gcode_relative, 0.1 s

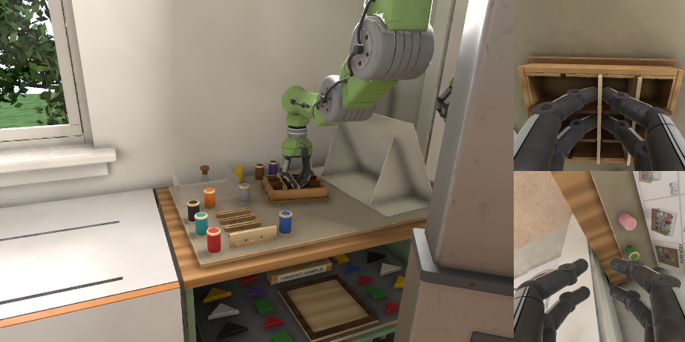R 709 -53 250, 22 20 -96, -27 95 14, 24, tips 18 -20 147, 18 20 147, -18 20 147, -18 -20 147. L 464 405 60, 0 -2 -100, -43 90 -2, 0, tips 18 8 146, 18 -8 147, -18 -8 147, -18 9 147. Base. Camera -588 233 494, 90 26 -35, 28 -96 1

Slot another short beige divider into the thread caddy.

T1 G91 G1 X0.0 Y0.0 Z0.0 A0.0 B0.0 C0.0 S23.4
T2 G91 G1 X0.5 Y-0.3 Z1.8 A0.0 B0.0 C0.0 S1.6
T2 M100 (thumb) 0.0 1.5 0.0
